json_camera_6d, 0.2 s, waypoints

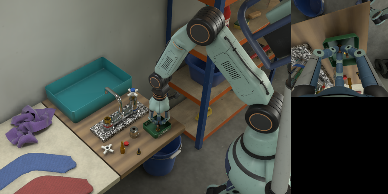R 60 108 1641, 0 74 68, 0 68 -74, 6, tips 0 -10 147, 10 6 147, -10 5 147. Base. Camera 1226, 0 -74 -68
{"arm": {"position": [0.060, 0.108, 1.641], "rotation": [1.000, 0.002, -0.001, -0.002, 0.676, -0.737], "gripper": 0.006, "thumb": [0.000, -0.010, 0.147], "index": [0.010, 0.006, 0.147], "middle": [-0.010, 0.005, 0.147]}, "base": [0.000, 0.000, 0.000]}

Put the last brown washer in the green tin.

{"arm": {"position": [0.060, 0.101, 1.635], "rotation": [1.000, 0.002, -0.001, -0.002, 0.676, -0.737], "gripper": 0.021, "thumb": [0.000, -0.020, 0.146], "index": [0.018, 0.011, 0.146], "middle": [-0.018, 0.010, 0.146]}, "base": [0.000, 0.000, 0.000]}
